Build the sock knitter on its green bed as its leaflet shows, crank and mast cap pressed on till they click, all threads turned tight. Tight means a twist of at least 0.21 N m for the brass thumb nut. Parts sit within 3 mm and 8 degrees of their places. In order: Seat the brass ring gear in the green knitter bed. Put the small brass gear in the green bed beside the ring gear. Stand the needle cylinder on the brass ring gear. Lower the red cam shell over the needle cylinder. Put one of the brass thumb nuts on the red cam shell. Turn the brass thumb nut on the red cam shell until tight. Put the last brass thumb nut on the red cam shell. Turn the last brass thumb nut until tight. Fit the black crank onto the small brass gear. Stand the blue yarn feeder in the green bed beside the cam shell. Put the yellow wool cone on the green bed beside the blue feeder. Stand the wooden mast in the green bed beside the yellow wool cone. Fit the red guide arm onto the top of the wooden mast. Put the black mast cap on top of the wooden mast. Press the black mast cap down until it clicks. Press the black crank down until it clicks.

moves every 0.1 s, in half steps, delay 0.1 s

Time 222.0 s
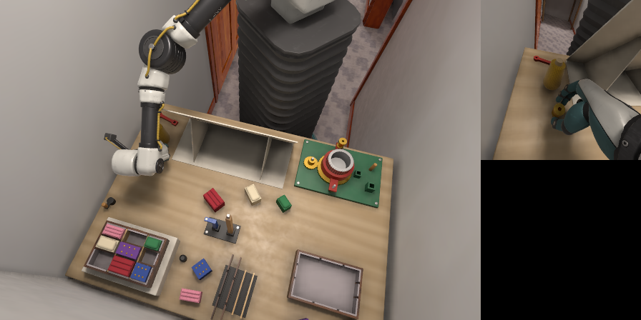C564 R418730366473595514565508576032t515523624i524570625m506571625r490540566l479539560e447640398

Rt500504500i500495500m500495500
Rt500504500i500495500
Rt500505500i500495500m500498500
Rt500503499i500499499
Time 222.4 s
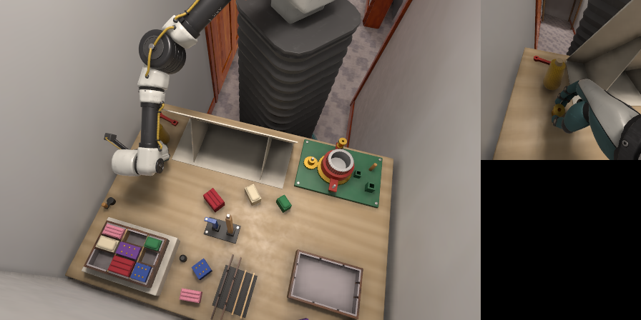C564 R418730366473595514565508576023t515527625i524564626m506566625r490540566l479539560e447640398

Rt501510497i499497498m500496498r500500498l500500498
Rt502516495i499493498m500492497r500500497
Rt502517495i499492498r500500497l501500497
Ri499491498m499491497r500500497
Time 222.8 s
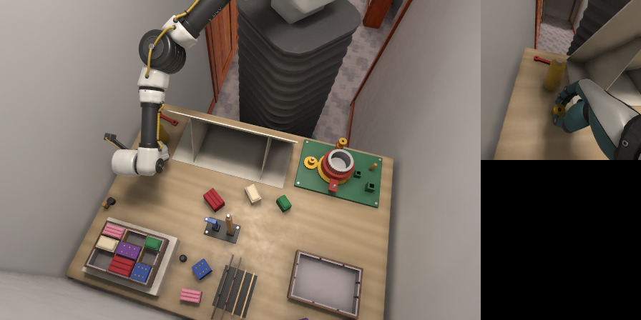C564 R418730366473595514565508576021t515529624i524564625m507565625r490540565l479539558e447640398

Rt501513496i499493498m499492497r500500497l501501497
Rt501510498i499494499m499493498r500500497
Rm500494498r500500497l500500498
R504492502t501511497r500500497l500500498
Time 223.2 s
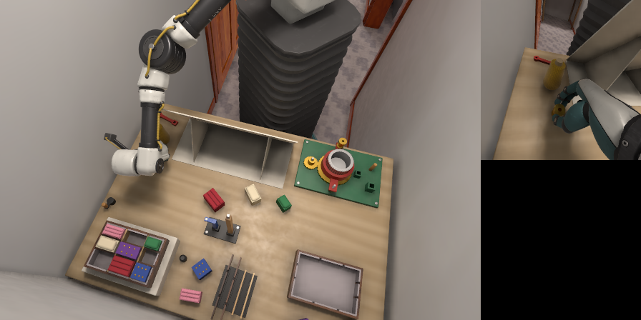C564 R418730366473595514565508575020t515529624i524563625m506565625r490540561l479540555e447640398

R504480502t501512497i499495498l500500498
R503462501
R500440500498500501500r500501498l500501498
R503426501
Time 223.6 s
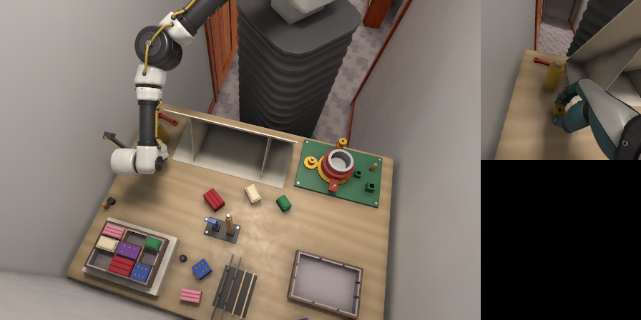C564 R418727366473595514565508576020t515528624i524562625m506565625r491540558l479540553e444635399

R519428486499510503500t502514496i499494498m500493497
R540442462500522504500t502516496i498493498m500492497r499501499l500501499
R557452444500532504500t502517495
R565456437501536506500r499502499
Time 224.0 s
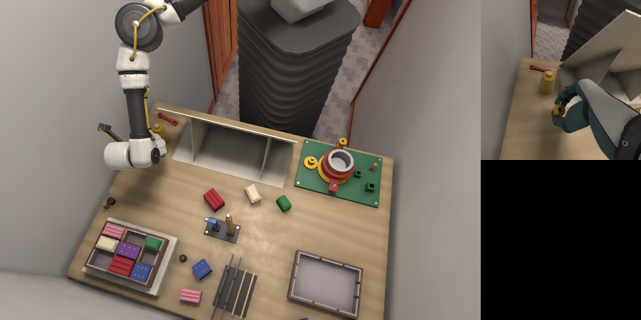C564 R421715363472595515570510571020t515529624i524562625m507565625r490541557l478541551e440617393

R570458438502538508500
R577456439502538508500
R581454441504536507500
R582450443504534507500
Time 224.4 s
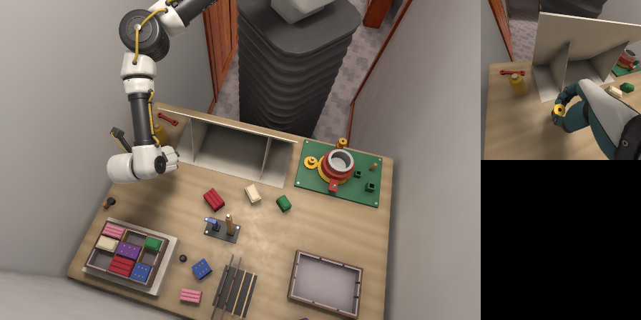C564 R437706348473593525587513548019t515529624i523563625m507565625r490543556l478542551e444622389

R583450444504532507500
R584448446505532509500
R586448449505530509500
R586450452504530510500
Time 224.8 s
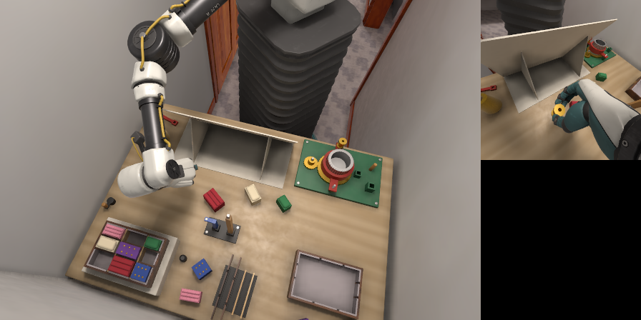C564 R454696336475590534595516527019t515529624i523563625m507565625r490543556l478542551e449628385

R587452454502530511500
R592450455502530511500
R594454459499530510500
R595462460496532509500
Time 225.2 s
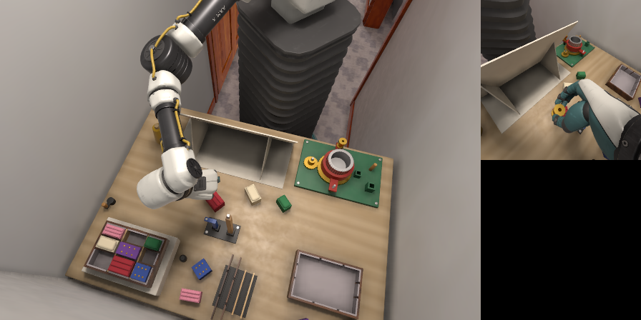C564 R472687326476588541597523507019t515529624i523563625m507565625r490543556l478542551e456633380

R597472464494534509500
R598480465493534507500
R597494471490536504500
R593510476490536499500
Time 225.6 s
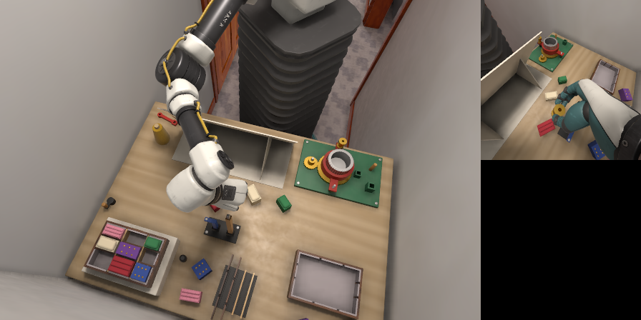C564 R490682319480588542595528486019t515529624i523563625m507565625r490543556l478542551e462638377

R585528481488536496500
R575542485487536494500
R558554488488534491500
R544562492489532490500
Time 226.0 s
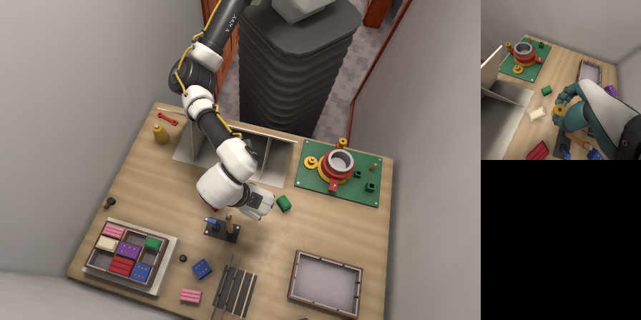C564 R507687314492592539589524461019t515529624i523563625m507565625r490543556l478542551e467645379

R527558495490526492500
R513544499492518495500m499491496
R503524501494510499500
R501508502497504499500
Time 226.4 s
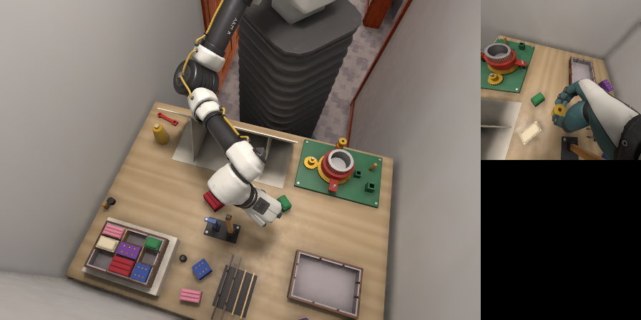C564 R514699312504594534581517443019t515529624i523563625m506565625r490543556l478542551e468652384

hold
R501496502
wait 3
R499498503
hold
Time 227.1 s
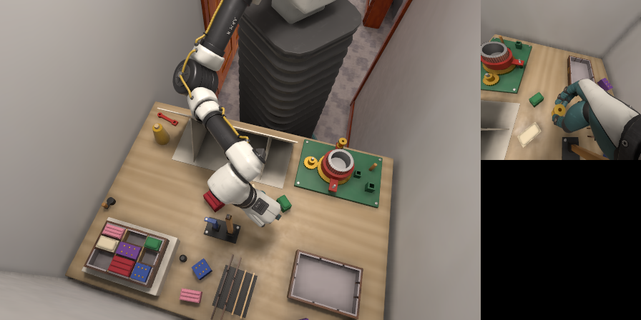C564 R514701312505594533580516442019t515529624i523563625m506565625r490543556l478542551e467652385

R499498503
hold
Rt501516496
B499501501
B495507509
R501496502 B486517523
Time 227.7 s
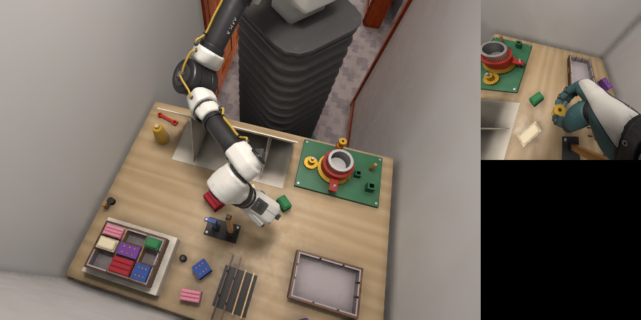C564 R514701312505594533580516442019t515529624i523563625m506565625r490543556l478542551e467652385

B477527537
B472534545
B470536548
B471534545
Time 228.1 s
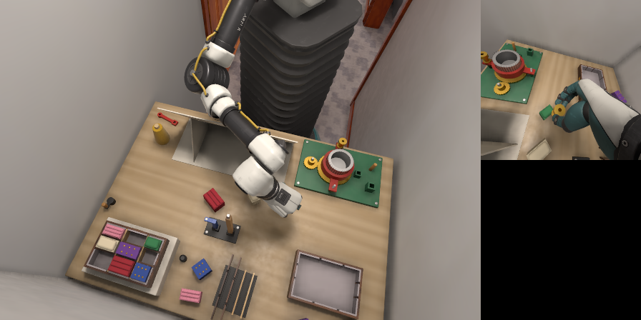C564 R535701324502594533586516451019t515529624i523563625m506565625r490543556l478542551e481652393

B477527537
B487516523
B495506509
hold
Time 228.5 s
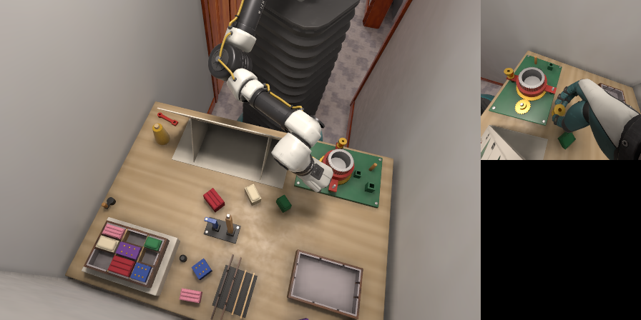C564 R551700336498595532590516459019t515529624i523563625m506565625r490543556l478542551e490652397

hold
hold
hold
hold
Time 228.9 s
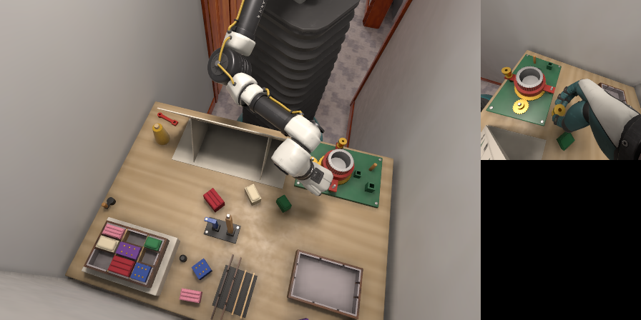C564 R550702334499594533590516459019t515529624i523563625m506565625r490543556l478542551e490652397

hold
hold
hold
hold
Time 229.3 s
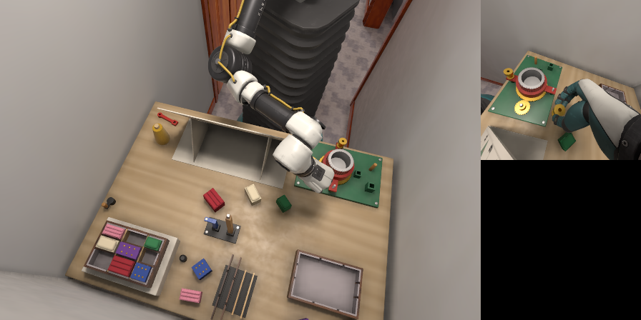C564 R551701335499594533590516459019t515529624i523563625m506565625r490543556l478542551e490652397

R515494501498506501500
R528492501496512501500
R542490499496522501500
R545488494494530502500
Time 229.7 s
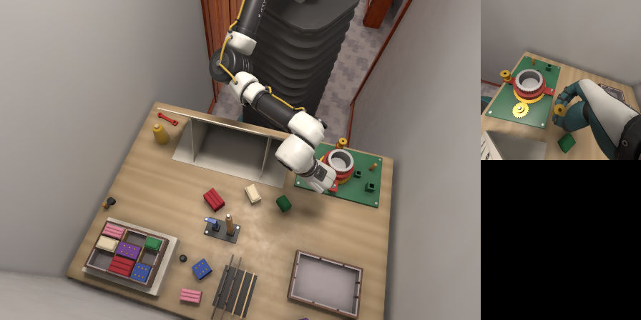C564 R553701335500595532588516455019t515529624i523563625m506565625r490543556l478542551e492653398

R543488491494536502500
R537488491494536502500
R531490491494536502500
R527490492494538502500
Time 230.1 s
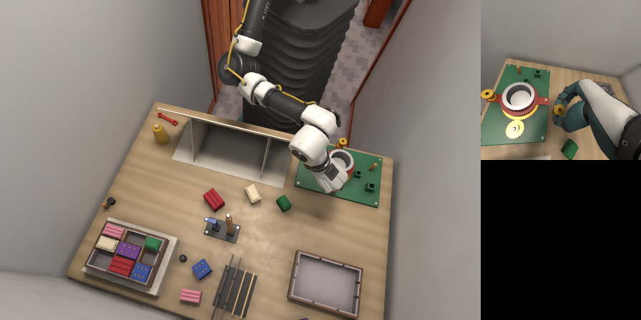C564 R562699333505596528575515436019t515529624i523563625m506565625r490543556l478542551e497659400

R521492494494538500500
R520494497496538499500
R516498498496536499500
R516498498495538498500
